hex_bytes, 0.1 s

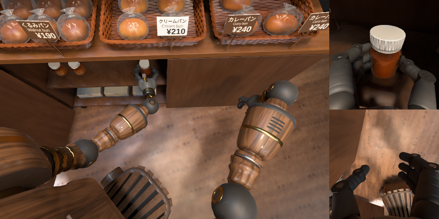R 343 708 190, 0 100 0, 49 0 -87, 60, tips 0 -40 145, 23 38 146, 0 38 146, -23 38 146. L -103 823 471, -17 21 96, 99 0 17, 49, tips 0 35 144, 23 -31 146, 0 -32 147, -23 -33 146. Camera 1254, 0 96 29, 100 0 0

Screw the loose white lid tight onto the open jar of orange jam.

8008008008008008008668008008008008008008008008008008008007D47FE83B800800800BA480083582D8007D78148007CF8098007DA80D
